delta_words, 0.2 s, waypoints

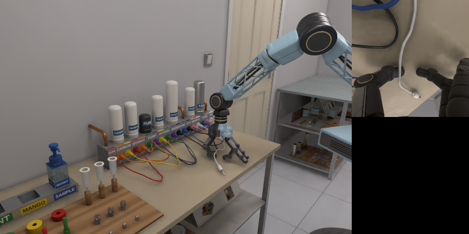R 212 607 1154, 1 99 -15, 94 -6 -33, 26, tips 0 -26 158, 30 122 160, 0 23 160, -30 122 159. Base. Camera 1415, 0 33 95, 100 0 0

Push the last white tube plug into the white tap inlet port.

R left 8 down 1 away 3 close 1t500500500i500504496m500500500r500503497 B500500500
